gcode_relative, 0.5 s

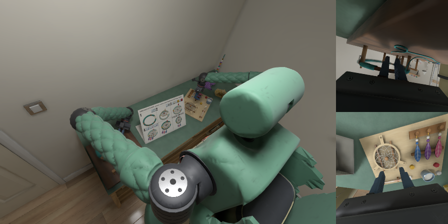R 621 -611 170, 0 1 -100, 40 -92 -1, 41. L 655 171 55, -57 70 -44, -77 -63 0, 15. Base. Camera 62 371 1130, 43 -49 -76, -61 -78 16

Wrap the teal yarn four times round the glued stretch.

T1 G91 G1 X-0.1 Y0.3 Z0.3
T2 G91 G1 X17.7 Y-21.2 Z41.7 A-13.2 B-10.9 C1.2 S14.9
M100 (base) 0.0 0.1 0.0
